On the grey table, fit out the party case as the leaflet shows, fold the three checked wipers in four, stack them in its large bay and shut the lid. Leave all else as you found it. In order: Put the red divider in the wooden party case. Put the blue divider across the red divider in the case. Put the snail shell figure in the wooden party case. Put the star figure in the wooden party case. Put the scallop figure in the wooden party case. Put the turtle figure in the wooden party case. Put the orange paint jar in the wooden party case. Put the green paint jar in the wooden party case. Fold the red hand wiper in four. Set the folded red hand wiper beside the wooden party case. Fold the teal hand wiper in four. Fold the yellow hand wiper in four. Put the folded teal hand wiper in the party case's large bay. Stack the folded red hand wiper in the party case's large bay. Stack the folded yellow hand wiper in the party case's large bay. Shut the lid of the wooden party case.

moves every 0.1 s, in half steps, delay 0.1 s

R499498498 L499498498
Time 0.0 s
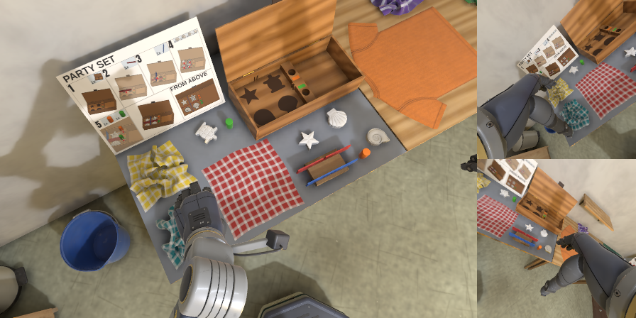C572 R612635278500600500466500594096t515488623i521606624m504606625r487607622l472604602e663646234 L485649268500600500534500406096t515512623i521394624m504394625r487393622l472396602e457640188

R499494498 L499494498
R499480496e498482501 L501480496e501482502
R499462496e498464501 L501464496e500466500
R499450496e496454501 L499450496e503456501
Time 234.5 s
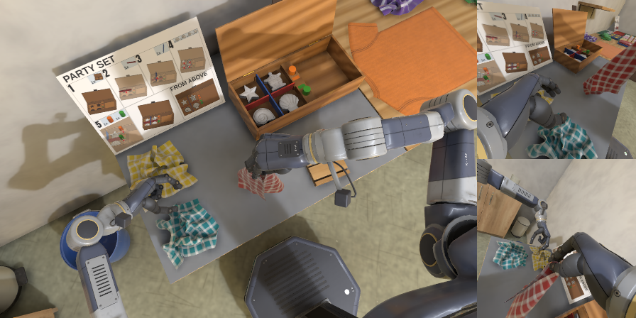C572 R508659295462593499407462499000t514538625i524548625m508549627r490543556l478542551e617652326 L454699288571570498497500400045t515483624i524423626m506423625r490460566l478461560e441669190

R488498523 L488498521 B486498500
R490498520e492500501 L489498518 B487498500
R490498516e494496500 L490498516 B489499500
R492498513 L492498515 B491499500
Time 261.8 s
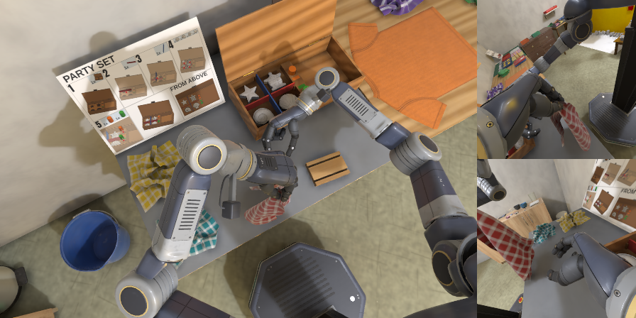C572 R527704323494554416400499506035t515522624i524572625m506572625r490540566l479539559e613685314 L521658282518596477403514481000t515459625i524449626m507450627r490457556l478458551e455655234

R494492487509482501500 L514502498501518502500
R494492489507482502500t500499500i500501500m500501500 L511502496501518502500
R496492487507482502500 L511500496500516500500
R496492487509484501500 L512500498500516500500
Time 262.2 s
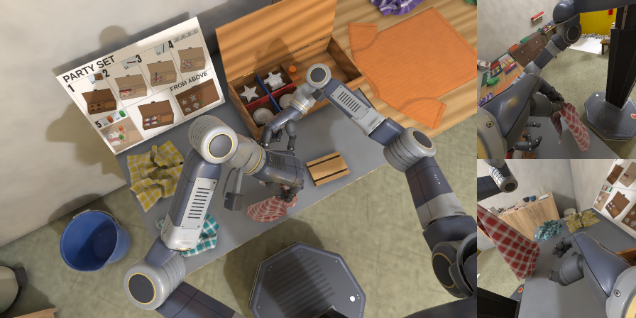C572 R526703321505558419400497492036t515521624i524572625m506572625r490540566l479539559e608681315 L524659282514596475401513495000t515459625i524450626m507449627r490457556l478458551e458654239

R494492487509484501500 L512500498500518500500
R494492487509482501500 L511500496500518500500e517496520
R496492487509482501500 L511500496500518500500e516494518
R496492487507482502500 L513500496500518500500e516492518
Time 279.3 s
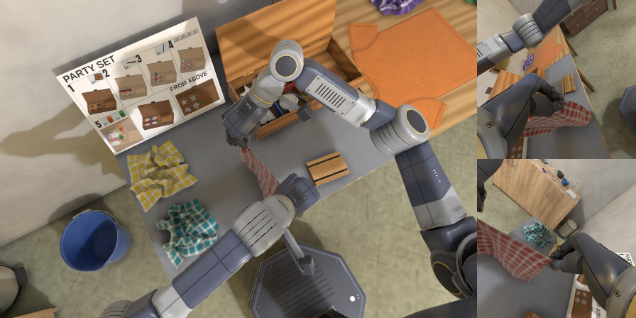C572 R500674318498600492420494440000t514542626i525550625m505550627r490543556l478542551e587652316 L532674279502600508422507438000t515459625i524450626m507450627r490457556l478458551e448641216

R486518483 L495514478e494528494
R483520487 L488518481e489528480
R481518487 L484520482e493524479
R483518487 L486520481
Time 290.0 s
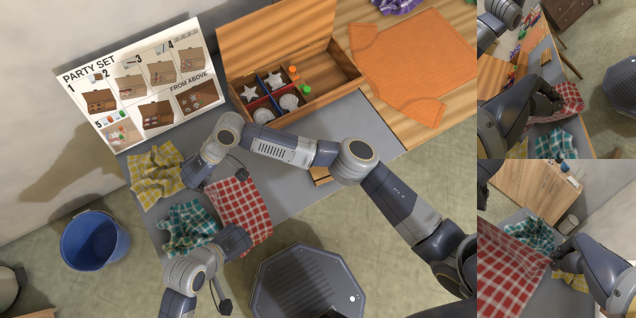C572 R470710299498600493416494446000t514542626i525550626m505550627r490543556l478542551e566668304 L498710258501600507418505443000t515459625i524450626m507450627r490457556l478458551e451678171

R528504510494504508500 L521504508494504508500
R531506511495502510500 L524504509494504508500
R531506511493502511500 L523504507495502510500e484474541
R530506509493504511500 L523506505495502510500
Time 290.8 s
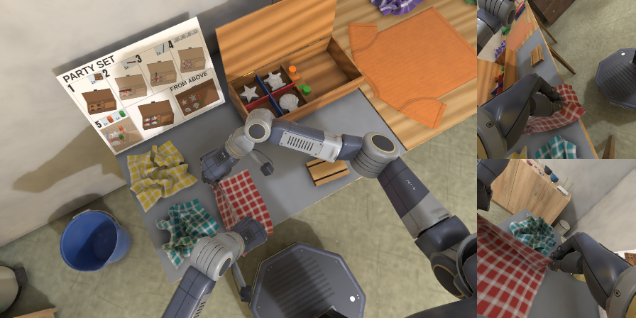C572 R481713303484598486415479452000t514542626i525550625m505550627r490543556l478542551e584678311 L505712261488599499416490447000t515459625i524450626m507450627r490457556l478458551e446670187

R528514508496502508500 L521512506494502508500
R526514509496504508500e534522502 L521514506495502510500
R526514509497504509500e534522500 L521516506495504510500
R525516507497502509500 L521516506494504508500
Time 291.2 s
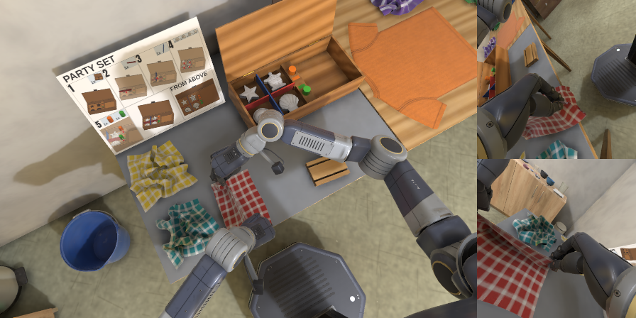C572 R486716305478596483415473454000t514542626i525550625m505550627r490543556l478542551e592684311 L509715262482598495415482450000t515459625i524450626m507450627r490457556l478458551e445667197

R525518507496504508500 L521516506494502508500
R525518507498504507500 L521518506492502509500
R523516507498502507500 L521518506492502509500
R523518507498502507500 L518520505494502508500
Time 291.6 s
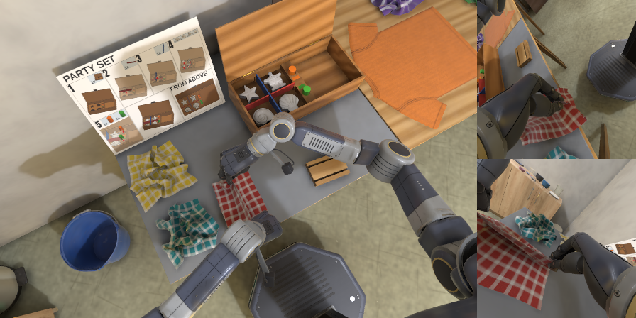C572 R491719307472594482416467457000t514542626i525549625m505550627r490543556l478542551e599690310 L513719263475596491416474453000t515459625i524450626m507450627r490457556l478458551e445666207

R521520506498502507500 L518520505495502510500e511490549
R521520506501502508500 L518520505492502509500
R521520506501502508500 L516520505494502508500
R518520505500502506500 L516520503494502508500
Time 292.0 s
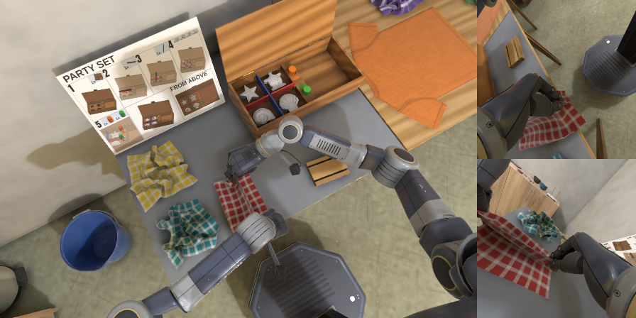C572 R495724308467592481417462459000t514542626i525549625m505550627r490543556l478542551e605696308 L517724265469594486417466456000t515459625i524450626m507450627r490457556l478458551e448664218

R516516503499502504500 L513518502494502506500
R511512503 L509512501
R509508501499500503500 L506508500499500503500
L504504499499500503500
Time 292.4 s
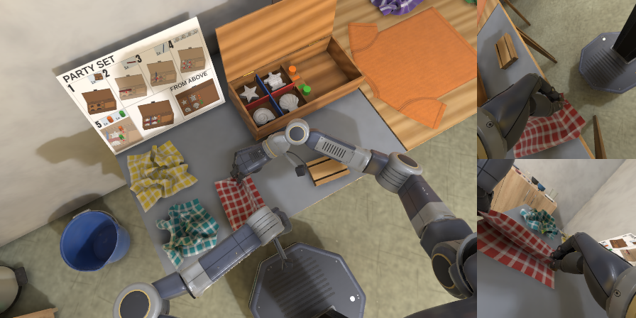C572 R498728310463591482418459460000t514542626i525549625m505550627r490543556l478542551e608700305 L519728266464592482418460459000t515459625i524450626m507450627r490457556l478458551e450665224

L504500499
R501500497
hold
hold
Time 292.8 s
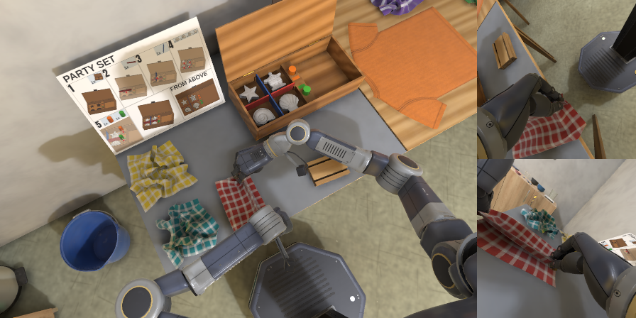C572 R498728310462591481419458460000t514542626i525549625m505550627r490543556l478542551e609700305 L520728266463591482418459459000t515459625i524450626m507450627r490457556l478458551e451665226

R504500501497502505500e506502498 L502500499497500505500
R507500502495502512500 L504500501495500510500
R509500503496500514500 L507502502494500513500
R509500503495500512500 L506502500495500512500
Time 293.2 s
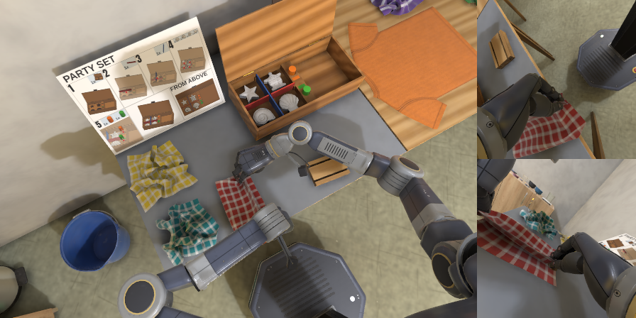C572 R499728310457588479421453462000t514542626i525549625m505549627r490543556l478542551e610702304 L520728266459589479420454460000t515459625i524450626m507450627r490457556l478458551e452664229

L504500499498500507500
R502500499499500503500 L501498497499500504500
hold
L499500498500500500500
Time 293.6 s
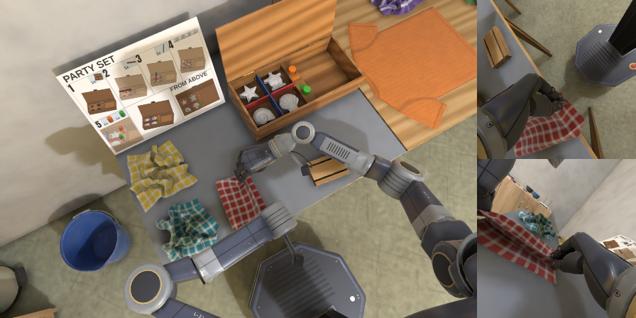C572 R500729311453586478423448463000t514542626i525549625m505549627r490543556l478542551e611704302 L520728266455586478423450461000t515459625i524450626m507450627r490457556l478458551e454663233

hold
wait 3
Rt502518494i497493497m500492495l500500501 Lt502485494i498507497m499507495r499500501l500500501
Rt501506497i499502499m501501497r500498503l501499503 Lt501496497i500499499m499499497r500502503l501502502
Rt501492498i499511500m501511498r500498507l501498507 Lt500508499i500490501m500489499r500501505l500501504
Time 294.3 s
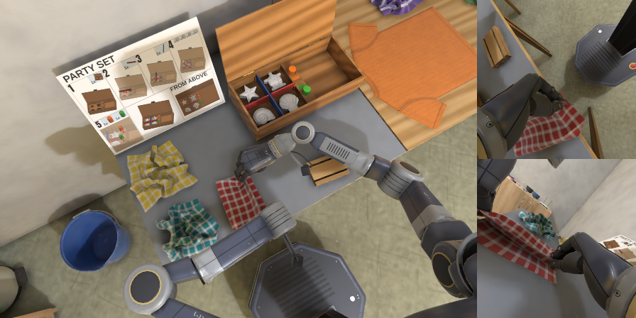C572 R500729311454586478423448463000t515542626i525550625m506550627r490543556l478542551e611704301 L520729266455586478423450461000t515458625i524449626m507449626r490457557l478458551e454663233

Rt500488499i499513501m500514499r500499505l500499505 Lt500512500i500487501m500487499r500501505l500502505
Rt499485499i499513500m500513500r500499503l500499502 Lt500513501i500486500m500488500r500501504
Rt500492500i499506500m500506500r500500502l500500502 Lt500507500i500494499m500495500r500500502l500500502
Rt500497500m500501500 Li500499499r500500502l501500502
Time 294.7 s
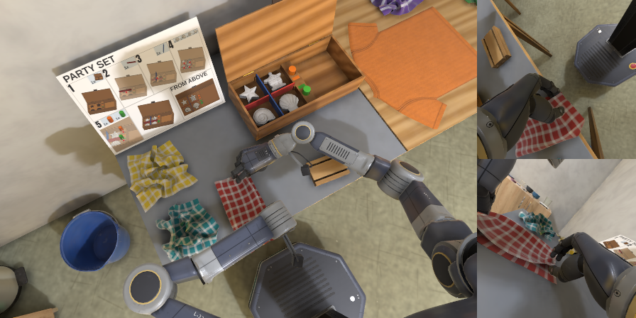C572 R500729311453586478423448463019t515530624i524564626m506565625r490541562l478540557e611704301 L520729266455586478423450461019t515470624i524435626m507436625r490459562l478461557e454663233

Rr500500502 Lr500500502
Rr500500502l500500501 Lr500500502
Lr500500502l500500502
Rr500500502
Rl501499501 Lr500501501
hold
R504498499m500501500 L507498502t500501500i500499500m500499500
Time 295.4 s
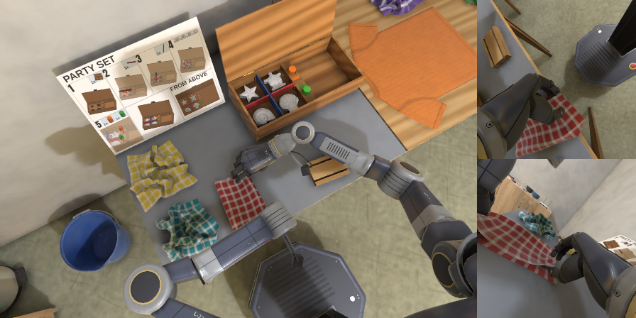C572 R500729311453586478423448463021t515529624i523565626m506564625r490541566l478539559e611704301 L520729266455586478423450461020t515471624i524436625m507436625r490459566l478461560e454663233

R509496503 L516494505
R519492508t500498500i500502500m500502500 L525490511t500503500i500497500m500497500
R527488512 L532486515499500498500
R530486514501500497500t500497500i500503500m500502500 L530482514502498493500t500503500i500497500m500497500e512494517
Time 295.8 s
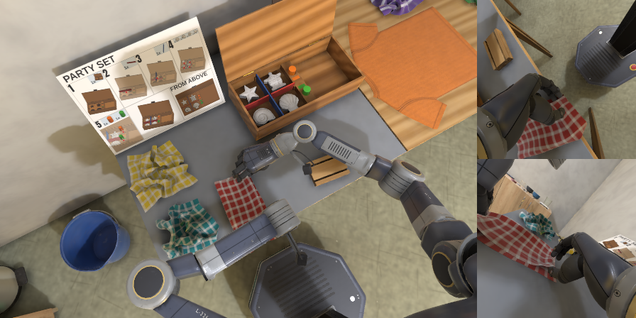C572 R501728311454586478423448463022t515529624i523565626m506566625r490540566l479539560e612704301 L523727267455587478423450461023t515472624i524434625m507434625r490460566l478461560e456663236

R525482511503500495500m500502500 L521478508506498487500
R518478509503502491500t500498500i500502500m500502500 L513476502512498484500i500498500m500498500
R514474504505502488500m500502500 L510476499511498482500
R511470503506504487500t500498500i500502500m500502500 L508476499510496480500t500502500i500499500m500499500
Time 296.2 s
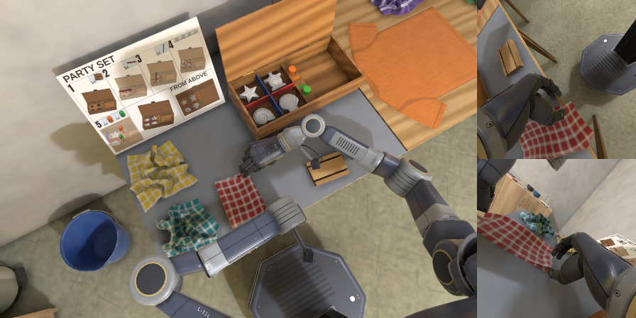C572 R507724315457588479421452463027t515526624i523568626m506568625r490540566l479539560e616702303 L528723270462591481419458458029t515475624i524431625m507431625r490460566l478461560e456663236

R511470503506504487500e508466525 L508476498508496481500i500499500
R511470501506504487500t500497500i500502500m500502500 L503472497509496482500t500502500i500498500m500498500
R512468498505508488500m500502500 L499468496510494484500
R510466493503510491500t500497500i500503500m500503500 L494464496510490484500t500502500i500498500m500498500
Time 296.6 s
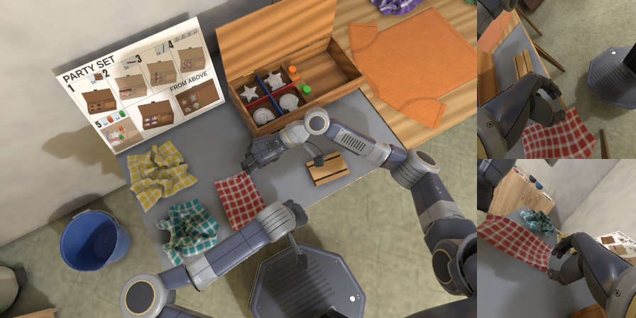C572 R509718316465592485416462463031t515524624i523570626m506570625r490540566l479539560e618696307 L530718270476596487416473453032t515477624i524430625m507430625r490460566l478461560e452666228

R509464489502510493500 L490460495510488486500
R510462491502512493500t500497500i500503500m500503500 L488458495510488486500t500502501i500498500m500498500e483502453
R510464491504512492500 L488458495510488484500e484502450
R509466489504510492500t500497500i500502500m500503500 L488462495508490487500t500502500
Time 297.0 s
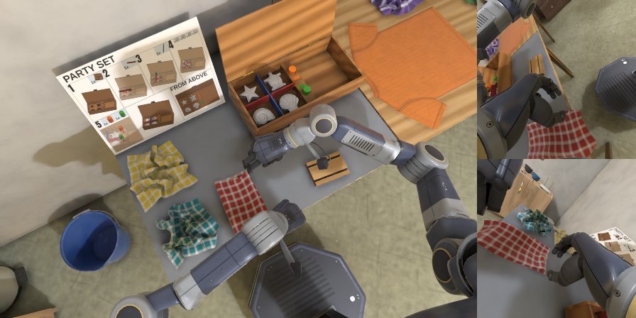C572 R512710314470595490410469470038t515520624i523574626m506574625r490540566l479539560e622689311 L528709270490599494418488444037t515479624i524427625m507427625r490460566l478461560e447667215

R507468489502510493500i500502500 L490466495507492489500i500499500
R506474494501508496500 L492472496507492489500m500499500
R506482494501506496500 L494480496506494492500
R504488494t501499500 L497488497
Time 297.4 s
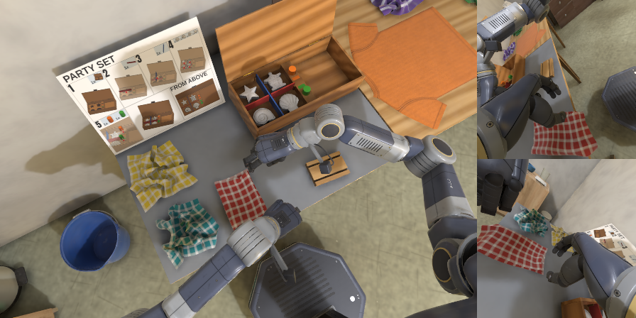C572 R513704313474596493407473475043t514518624i523576626m506576625r490540566l479539560e623686312 L526702269498600499421498439039t514480624i524426625m507426625r490460566l478461560e446668209

hold
L502498499500498500500
hold
L501498497500500500500
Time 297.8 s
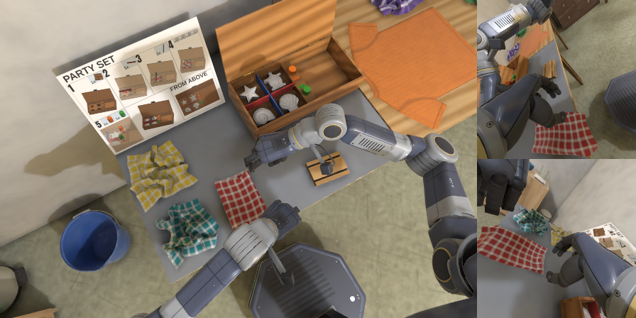C572 R514703312475597494406474477043t515518624i523576626m506576625r490540566l479539560e623685313 L526701269500600500422500437040t514480624i524426625m507426625r490460566l478461560e446669208

L492498496
L479494492
L464490486
L447486479e496504440
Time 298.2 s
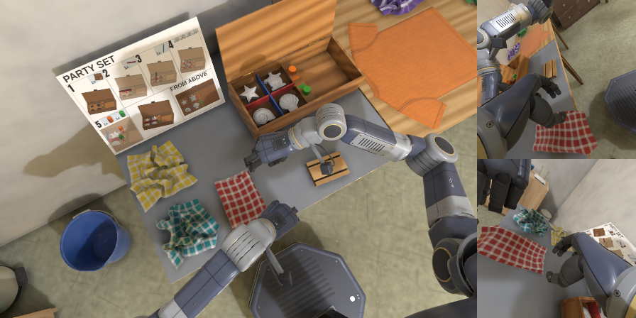C572 R514703312475597494406474477043t515518624i523576626m506576625r490540566l479539560e623685313 L524700268500600500422500437040t514480624i524426625m507426625r490460566l478461560e446669205

R504500492500504500500t500498500i500502500m500501500 L438484476e497504432
R507502483501508502500e516500497 L434484477e500506435
R512504471501514504500t500496500i500504500m500504500 L436484476e504506440
R518506458502520506500 L436484476
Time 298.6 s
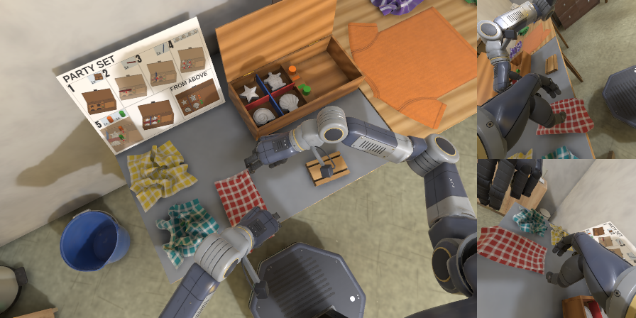C572 R514704311474596494406474479046t515516624i523577626m506577625r490540566l479539560e625685312 L511697264500600500422500437040t514480624i524426625m507426625r490460566l478461560e445670191

R521508447500522506500t500495500i500505500m500505500 L436484478
R520508445500522506500 L435486481
R519508448500524506500t500495500i500505500m500505500 L435490487498502501500
R519508448500524506500 L434494496500506500500e504496486
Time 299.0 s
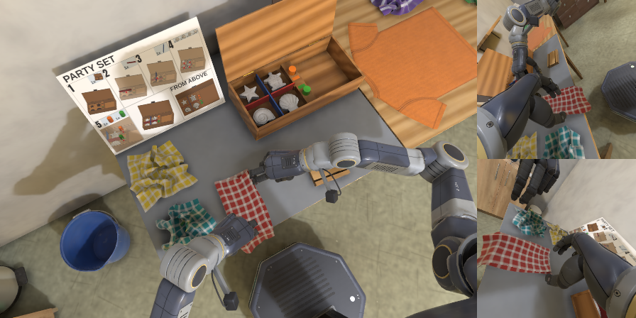C572 R518705301470595499405470494056t515511624i524582626m506582625r490540566l479539560e632689309 L496694259500600500422500437040t514480624i524426625m507426625r490460566l478461560e447672180

R521508447498524507500t500495500i500505500m500505500 L434498502500510500500
R521510447500524506500 L433502509499510503500
R515512449501522508500t500495500i500504500m500504500e501552458 L433504515499512503500
R509516455503520510500t500497500m500503500e497556451 L431504516500512500500
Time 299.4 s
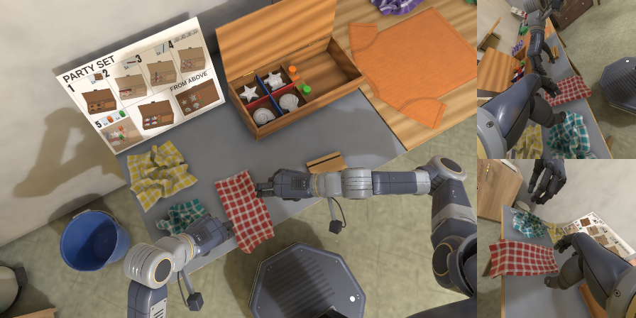C572 R522707290465594505407465512066t515506624i524588626m506587625r490540566l479539560e635699301 L482694260500600500418500442040t514480624i524426625m507426625r490460566l478461560e448673178

R502522460506520511500t500496500i500503500m500504500e494564437 L437504514500512500500
R496526461507520515500e495568424 L445504511501510502500
R492528461507520515500t500497500i500503500m500503500e497564417 L455502510501508502500
R492530463507518515500 L467500508
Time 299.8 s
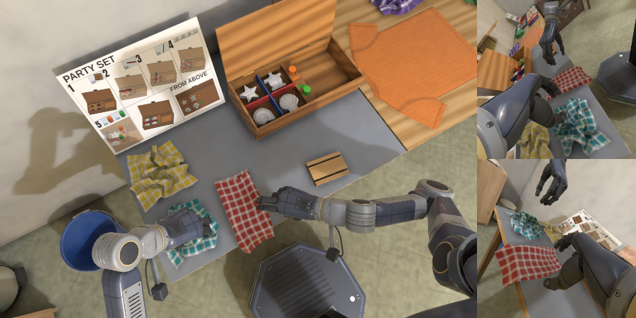C572 R522712281458590513414456524074t515502624i524591626m507592625r490540566l479539560e634712287 L467695263500600500414500450040t514480624i524426625m507426625r490460566l478461560e447672182

R490530463509518514500t500497500i500503500m500503500 L482500504501502502500
R490530463509518514500 L494500502
R492528461509518514500t500497500i500503500m500503500
R492530461507518515500e491508490
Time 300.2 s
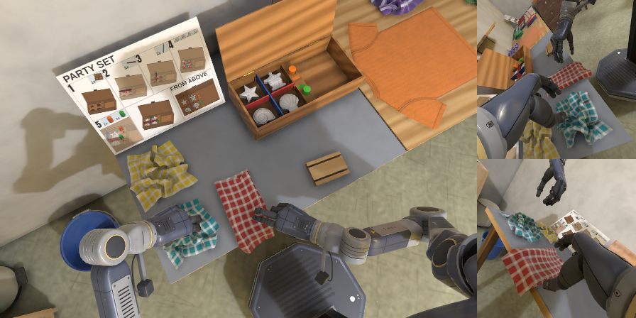C572 R519718273451584524423446533080t515499624i524594626m507595625r490540566l479539560e635721272 L462695264500600500412500452040t514480624i524426625m507426625r490460566l478461560e446671184

R492530461507518517500t500497500i500503500m500503500e480506502
R492530461507518517500e471508501
R491532465507516515500t500498500i500502500m500503500e466510498
R491536471506512511500e468508500
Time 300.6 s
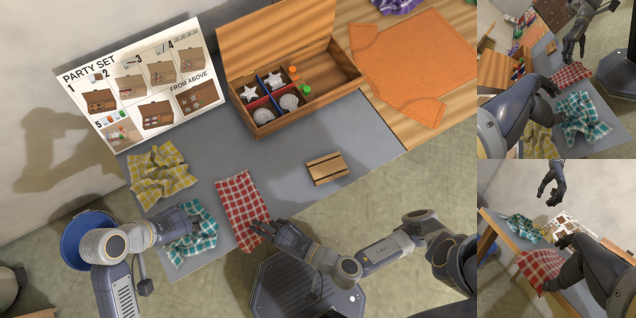C572 R517725265446576535435435540087t515496624i524598626m507598625r490540566l479539560e631723271 L462695264500600500412500452040t514480624i524426625m507426625r490460566l478461560e446671184

R492540482504508507500e474504504
R492542494e481498512
R494538500e486496515
R497530503e490496514
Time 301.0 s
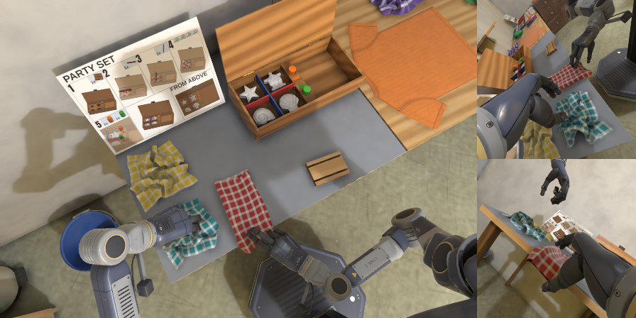C572 R514733261444572541442430542090t515495624i524599626m507600625r490540566l479539560e625724272 L462695264500600500413500452040t514480624i524426625m507426625r490460566l478461560e446671184

R497518505e491498511
R494506508e492498507
R489500512e492500502
R485498518
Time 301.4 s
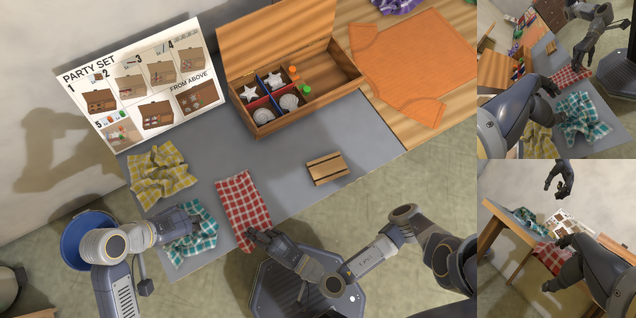C572 R513738262444572541442431542090t515495624i524599626m507600625r490540566l479539560e623723274 L462695264500600500413500452040t514480624i524426625m507426625r490460566l478461560e446671184

R482498523
R481498525
R482498523
R485498519
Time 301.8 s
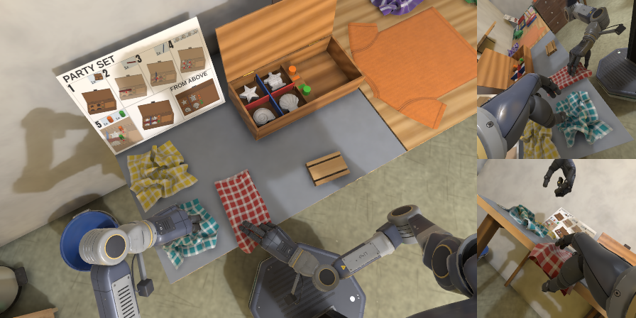C572 R508737267444572541441431542090t515495624i524599626m507600625r490540566l479539560e622724273 L462695264500600500413500452040t514480624i524426625m507426625r490460566l478461560e446671184

R488498514
R491500511
R496500506
hold
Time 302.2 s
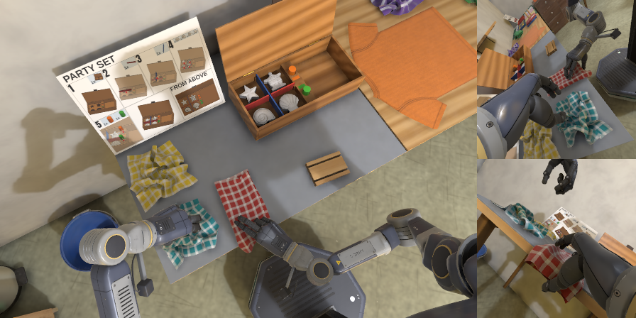C572 R505737271444572541441431542090t515495624i524599626m507600625r490540566l479539560e622725271 L462695264500600500413500452040t514480624i524426625m507426625r490460566l478461560e446671184

R502498499
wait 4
R503498501 L504498499
hold
hold
hold
R502496499497500499500t500503501m500499500r500500499
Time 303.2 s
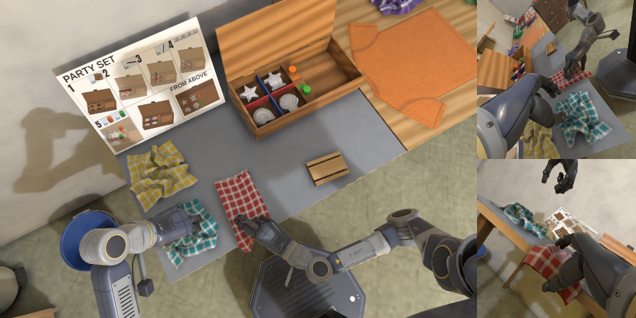C572 R505737271444572541441431542090t515495624i524599626m507600625r490540566l479539560e622725271 L462695264500600500413500452040t514480624i524426625m507426625r490460566l478461560e446671184

R502494499497500497500t500508501i500498500m500496500r500500498l500501498
R502492499496500495500t500501500i500501500m500499500r499500500l500501500
R503492497496500495500t500504500i500498500m500498500r500500499l500500499
R505492496496500493500t500501500m500497500r500500501l500500501
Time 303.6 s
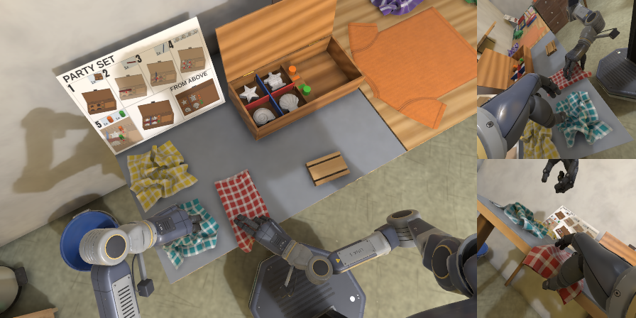C572 R505737271446574539440433543084t515498625i524598626m507597625r490540565l479539559e621725270 L462695264500600500413500452040t514480624i524426625m507426625r490460566l478461560e446671184

R504494494496500493500t500503500i500496500m500495500
R506494492494500494500t500503500i500497500m500495500
R508494491494500494500i500497500m500495500
R506496494496500493500t500503500i500497500m500496500
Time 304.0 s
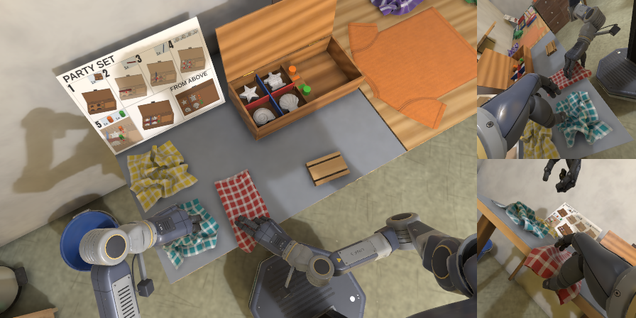C572 R506735270450578536437438546078t515501625i524595626m507593625r490540566l479539560e621726268 L462695264500600500413500452040t514480624i524426625m507426625r490460566l478461560e446671184

R506496494496500495500t500503500i500497500m500495500
R506496494496500495500i500497500
R506496494496500495500t500503500i500497500m500495500
R506494494i500497500
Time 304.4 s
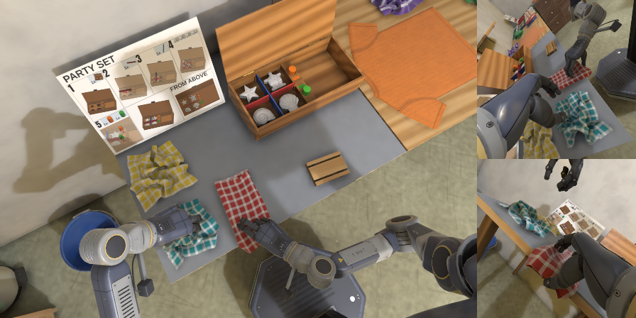C572 R507735268453582534434442548070t515504625i524591626m507587625r490540566l479539560e620726267 L462695264500600500413500452040t514480624i524426625m507426625r490460566l478461560e446671184

R507494496497500497500t500503500i500493500m500495500
R505496496497500497500t500503500i500497500
R503496497497500497500t500507500i500494500m500495500
R505496496499500496500t500503500m500497500
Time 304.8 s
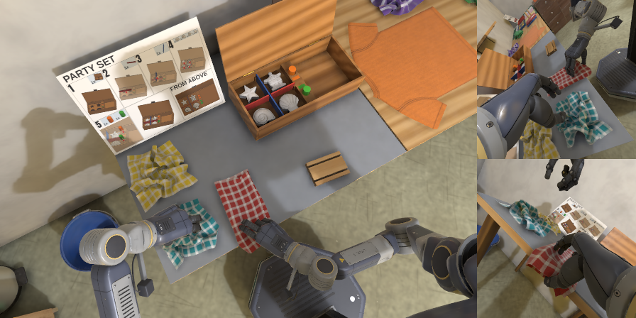C572 R508734267456584532432446549060t515508625i524585626m506581625r490540566l479539560e620727265 L462695264500600500413500452040t514480624i524426625m507426625r490460566l478461560e446671184

R505496496499500496500t500506500m500496500
R506496498497500497500t500503500i500496500m500497500
R506496498496500495500t500503500i500495500m500495500
R506496498t500504500i500495500
